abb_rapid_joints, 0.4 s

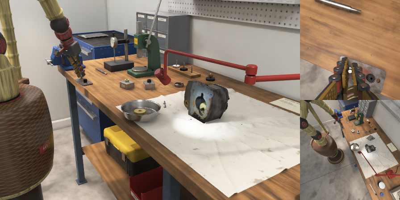R joints -84 -6 49 106 -28 11 40, 111 504 45, 13 34 -93, 94 -34 0, 6. Torso joints 250. Camera 811 -800 464, -23 90 -37, 97 25 0
MoveAbsJ [-83.7,-6.2,49.3,106.0,-27.8,11.1,39.9], vmax, fine, tool0;
g_MoveTo 5.8;
Set_torso [249.7];

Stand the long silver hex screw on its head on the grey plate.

MoveAbsJ [-83.6,-6.2,51.3,104.8,-29.5,10.3,41.5], vmax, fine, tool0;
g_MoveTo 30.0;
